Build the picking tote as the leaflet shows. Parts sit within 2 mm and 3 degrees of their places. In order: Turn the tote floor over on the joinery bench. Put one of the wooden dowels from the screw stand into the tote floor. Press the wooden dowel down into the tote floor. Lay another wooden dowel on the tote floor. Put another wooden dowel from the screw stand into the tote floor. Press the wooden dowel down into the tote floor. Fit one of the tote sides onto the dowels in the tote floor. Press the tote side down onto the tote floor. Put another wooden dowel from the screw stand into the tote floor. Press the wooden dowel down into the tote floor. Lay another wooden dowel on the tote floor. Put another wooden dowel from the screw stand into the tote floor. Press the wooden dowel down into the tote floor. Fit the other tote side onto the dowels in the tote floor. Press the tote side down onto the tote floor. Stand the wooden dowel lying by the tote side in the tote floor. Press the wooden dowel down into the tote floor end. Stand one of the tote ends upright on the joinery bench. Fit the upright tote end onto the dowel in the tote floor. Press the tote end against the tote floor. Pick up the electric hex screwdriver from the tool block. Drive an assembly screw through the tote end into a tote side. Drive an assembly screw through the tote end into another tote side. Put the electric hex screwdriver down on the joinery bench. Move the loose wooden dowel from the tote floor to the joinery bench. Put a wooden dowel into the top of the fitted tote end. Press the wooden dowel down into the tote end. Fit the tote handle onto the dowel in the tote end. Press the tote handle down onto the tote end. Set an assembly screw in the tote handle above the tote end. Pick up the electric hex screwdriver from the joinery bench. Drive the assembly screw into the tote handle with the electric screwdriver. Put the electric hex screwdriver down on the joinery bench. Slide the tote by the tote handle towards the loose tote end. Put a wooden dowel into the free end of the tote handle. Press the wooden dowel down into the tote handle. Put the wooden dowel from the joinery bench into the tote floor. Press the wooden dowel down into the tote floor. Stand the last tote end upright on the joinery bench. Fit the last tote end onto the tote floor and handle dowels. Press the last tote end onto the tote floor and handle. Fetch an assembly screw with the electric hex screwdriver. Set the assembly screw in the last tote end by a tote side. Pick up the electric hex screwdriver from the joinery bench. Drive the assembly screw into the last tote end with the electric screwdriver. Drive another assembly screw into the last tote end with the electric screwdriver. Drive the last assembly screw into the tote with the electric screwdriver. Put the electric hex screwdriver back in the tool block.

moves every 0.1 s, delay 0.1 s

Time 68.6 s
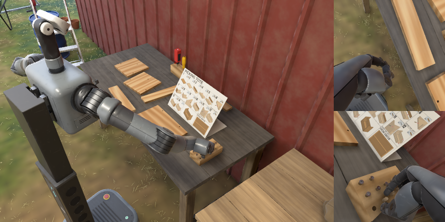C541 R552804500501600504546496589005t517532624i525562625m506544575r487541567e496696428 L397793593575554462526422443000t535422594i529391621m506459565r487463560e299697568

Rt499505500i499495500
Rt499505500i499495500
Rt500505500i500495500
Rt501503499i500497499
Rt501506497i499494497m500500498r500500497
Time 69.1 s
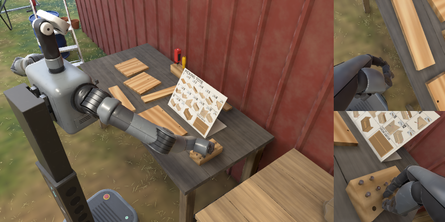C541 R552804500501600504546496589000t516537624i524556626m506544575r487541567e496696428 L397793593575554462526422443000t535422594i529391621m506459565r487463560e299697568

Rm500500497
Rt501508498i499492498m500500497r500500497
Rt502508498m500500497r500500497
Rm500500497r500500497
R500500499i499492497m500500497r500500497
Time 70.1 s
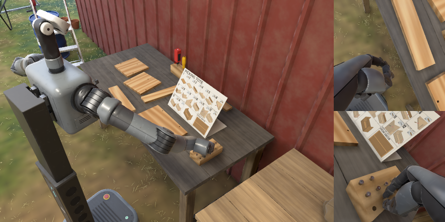C541 R552804500501600504546496589000t516538623i524555625m506544567r487541559e496696428 L397793593575554462526422443000t535422594i529391621m506459565r487463560e299697568

R500491500
R500489500
R500489499
R500486500
R499485501
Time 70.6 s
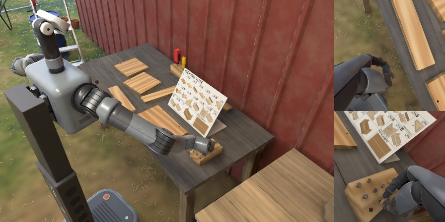C541 R552799500501600504546496589000t516538623i524555625m506544566r487542558e496694426 L397793593575554462526422443000t535422594i529391621m506459565r487463560e299697568

R499490501
hold
hold
hold
R484491513500498501500t503507498m500501499r500501500
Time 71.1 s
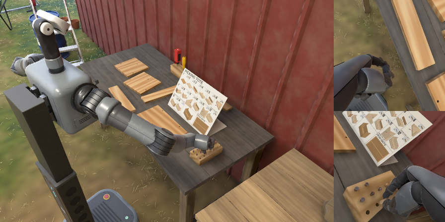C541 R552795500501600504546496589000t516538623i524555625m506544566r487542558e496692423 L397793593575554462526422443000t535422594i529391621m506459565r487463560e299697568

R468481525499497500500
R462476529499497499500
R462475529500497499500
R463476530500496500500
R464478530500496500500
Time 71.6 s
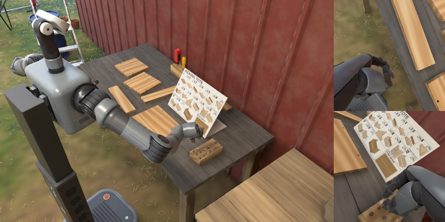C541 R535784513502600503541496591000t516538624i524555625m506545565r487543558e492695418 L397793593575554462526422443000t535422594i529391621m506459565r487463560e299697568

R464478530500496500500 L501500500
R463478529500496500500
R463479529500496500500
R462482529500497500500
R463487529500497500500
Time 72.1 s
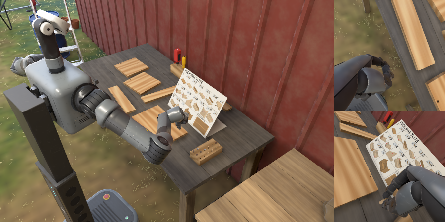C541 R515773529502600503534497594000t516538624i524555625m506545565r487543558e491699419 L397793593575554462526422443000t535422594i529391621m506459565r487463560e299697568

R464492529500496500500
R464498530500496500500e500517522
R464504529500496500500
R465508529500496500500
R465513528500497499500
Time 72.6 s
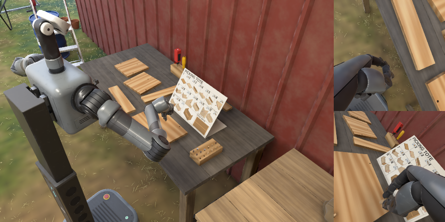C541 R495771545502600503528497596000t516538624i524555625m506545565r487543558e490708429 L397793593575554462526422443000t535422594i529391621m506459565r487463560e299697568

R465519527500497499500
R464524528500496500500
R465526528500496500500t504507498i499492497
R465527527500497499500
R465528528500497499500e481517531
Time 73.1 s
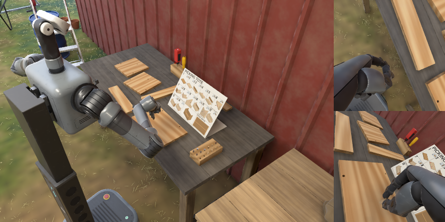C541 R475783560503600502521497598000t517537624i524555625m506545565r487543558e483722445 L397793593575554462527422443000t535422594i529391621m506459565r487463560e299697568

R465527528500497500500
R465527527500497500500
R465527527501496500500 L500500500
R465527527501496500500
R468525525500497499500
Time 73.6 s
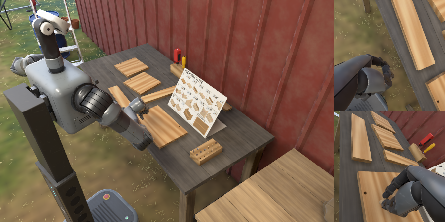C541 R456798575503600502515497599000t518537624i524555625m506545565r487543558e470730462 L397793593575554462527422443000t535422594i529391621m506459565r487463560e299697568

R480515516
R493505505501499500500
R501500499
hold
hold
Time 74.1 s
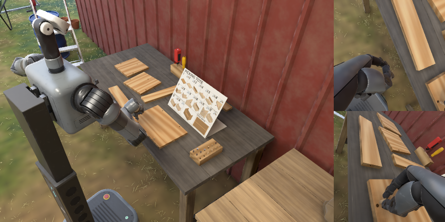C541 R449803581504600503512497599000t518537624i524555625m506545565r487543558e463732471 L397793593575554462526422443000t535422594i529391621m506459565r487463560e299697568

hold
R500504500499501500500
R500507499498500501500t501508498
R501505499
R501502499
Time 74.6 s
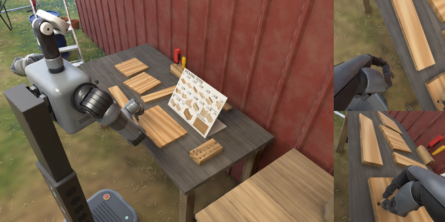C541 R449805580503600501512499599000t517537624i524555625m506545565r487543558e462732471 L397793593575554462526422443000t535422594i529391621m506459565r487463560e299697568

R500503500
R500505500
R500506500
R500506499
R500505499
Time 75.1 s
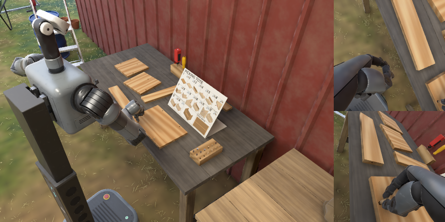C541 R449807580503600501512498599000t517538624i524553625m506545565r487543558e462732472 L397793593575554462526422443000t535422594i529391621m506459565r487463560e299697568

Rt500505498i500497498
hold
hold
Ri500496499
R500499500t501504499
